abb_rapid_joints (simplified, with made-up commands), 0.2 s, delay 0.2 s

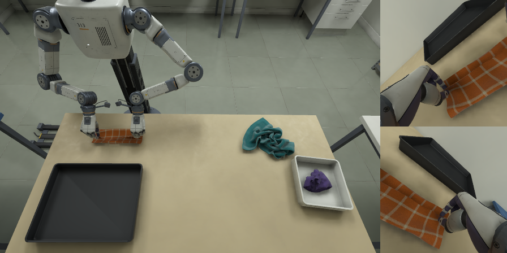R joints 18 25 -57 112 -9 -80 63, 457 -65 32, 9 0 -100, 100 -2 9, 0, tips 15 39 123, 16 54 124, 7 45 63, -10 42 56, -22 42 51. L joints 42 50 -86 119 3 -69 86, 449 163 32, 8 0 -100, -100 2 -8, 0, tips 15 -40 123, 16 -55 124, 7 -45 63, -10 -43 56, -22 -42 51. Torso joints 779. Base. Camera 1000 444 992, -54 1 -84, 0 100 2
T_ROB_R: MoveAbsJ [17.5,24.9,-57.3,112.3,-8.5,-79.5,62.6], v10, fine, tool0;
T_ROB_R: g_MoveTo 0.0;
T_ROB_R: Set_thumb [15.4,39.4,122.9];
T_ROB_R: Set_index [16.5,54.0,124.1];
T_ROB_R: Set_middle [6.6,44.8,62.7];
T_ROB_R: Set_ring [-10.1,42.4,56.0];
T_ROB_R: Set_little [-21.8,41.6,51.1];
T_ROB_L: MoveAbsJ [41.7,49.6,-86.3,118.7,3.0,-68.7,85.8], v10, fine, tool0;
T_ROB_L: g_MoveTo 0.0;
T_ROB_L: Set_thumb [15.5,-40.2,123.1];
T_ROB_L: Set_index [16.4,-54.5,124.2];
T_ROB_L: Set_middle [6.7,-45.0,62.5];
T_ROB_L: Set_ring [-9.8,-43.1,55.8];
T_ROB_L: Set_little [-22.1,-41.8,51.0];
Set_torso [778.6];
Set_base [0.0,0.0,0.0];

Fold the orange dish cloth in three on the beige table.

T_ROB_R: MoveAbsJ [17.2,25.2,-57.2,113.9,-8.5,-80.8,62.5], v40, fine, tool0;
T_ROB_R: Set_thumb [16.4,52.6,117.8];
T_ROB_R: Set_index [18.5,41.7,119.0];
T_ROB_R: Set_middle [6.6,44.8,63.1];
T_ROB_R: Set_ring [-10.2,42.6,55.7];
T_ROB_R: Set_little [-21.4,41.5,51.3];
T_ROB_L: MoveAbsJ [41.6,50.3,-86.1,120.4,2.9,-69.6,85.9], v40, fine, tool0;
T_ROB_L: Set_thumb [16.6,-52.8,118.0];
T_ROB_L: Set_index [18.6,-42.2,119.1];
T_ROB_L: Set_middle [6.7,-44.8,63.2];
T_ROB_L: Set_ring [-9.8,-43.4,55.6];
T_ROB_L: Set_little [-21.5,-41.0,51.2];
Set_base [0.0,0.1,0.0];
